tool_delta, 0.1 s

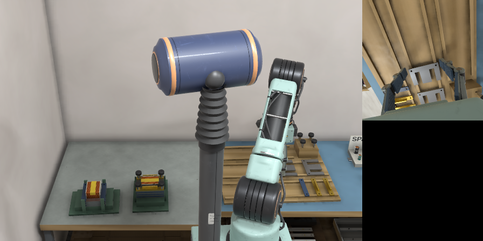R 357 1129 1544, 0 100 -1, -4 1 100, 101. Base. Camera 1170, 0 52 85, 100 1 0

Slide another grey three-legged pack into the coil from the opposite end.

R500500509500500500500 B500500500
